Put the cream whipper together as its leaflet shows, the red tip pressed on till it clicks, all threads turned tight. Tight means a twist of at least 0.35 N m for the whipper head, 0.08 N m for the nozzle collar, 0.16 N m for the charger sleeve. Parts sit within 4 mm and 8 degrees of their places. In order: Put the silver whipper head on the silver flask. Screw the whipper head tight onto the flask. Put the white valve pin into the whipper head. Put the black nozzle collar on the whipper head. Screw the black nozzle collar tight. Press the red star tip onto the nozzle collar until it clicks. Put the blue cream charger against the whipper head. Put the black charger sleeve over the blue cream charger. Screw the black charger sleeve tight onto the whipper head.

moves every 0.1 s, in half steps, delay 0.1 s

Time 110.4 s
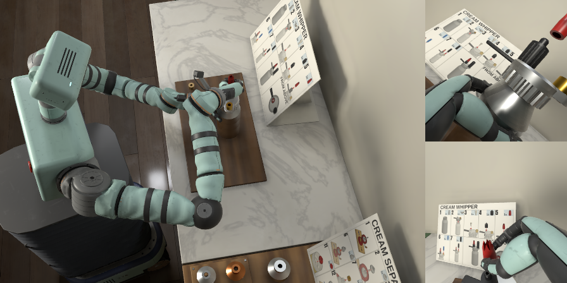C562 R506797459497560580600500504008t513524604i513552605m506537554e487792352 L504836457576509436435500424078t513504604i520411604m505415606e394854501

R487512506
hold
hold
hold
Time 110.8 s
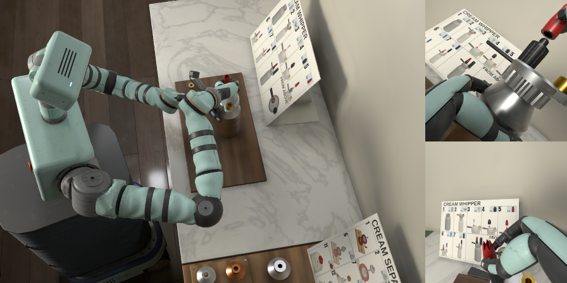C562 R503799461496560580600500505008t513524604i513552605m506537554e487793353 L504836457576509436435500424078t513504604i520411604m505416606e394854501

R502498497498500499500
R505500496
R504502498499500497500
R501504498
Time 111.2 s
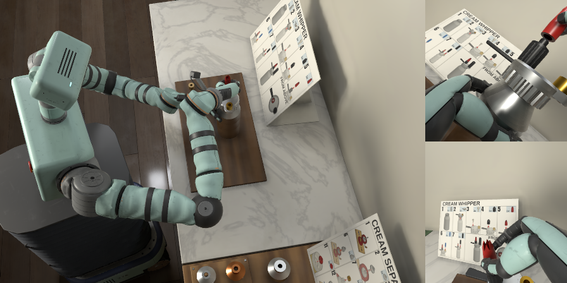C562 R504800460497561579600500505008t513524604i513552605m506537554e487793353 L504836457576509436435500424078t513504604i520411604m505416606e394854501

R498506499
R496506499
hold
hold
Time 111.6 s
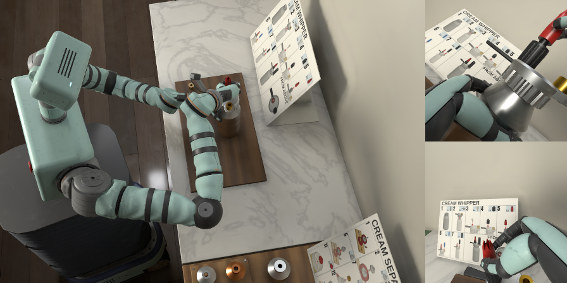C562 R504801460497561579600499505008t514524604i513552605m506537554e487795353 L504836457576509436435500424078t513504604i520411604m505416606e394854501

hold
Rt500512497i502489497 Lt500486502i499506502m500507500
R497500501t501518494i503484494 Lt500480502i499509503m500510500
R497502501i503483493 Li499510503
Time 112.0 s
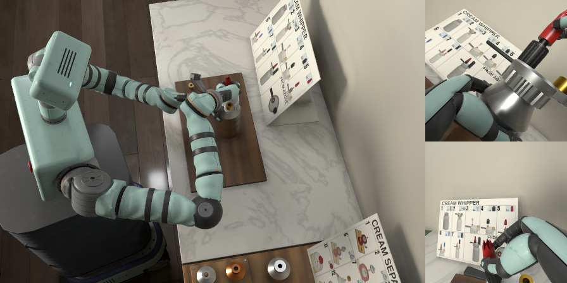C562 R504801460497561579600499505007t514525604i513552605m506537554e487795353 L504836457576509436435500424078t513504605i520411604m505416605e394854501

R498504499m500501499 Li500510503m500510500
R498506499 Lt500480501
R500508500t500518494i502483494
R499510502
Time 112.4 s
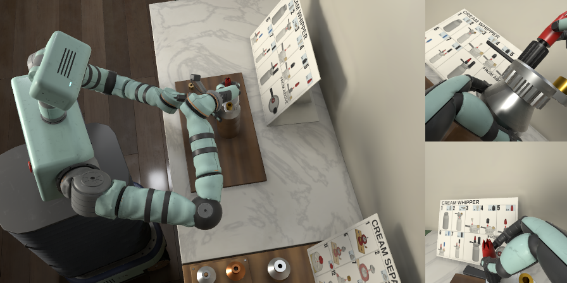C562 R504802460497561579600499505007t514525604i514551605m506538553e487795353 L504836457576509436435500424077t513503605i520412605m505416605e394854501

R497512501
R497514501
R499516502
hold
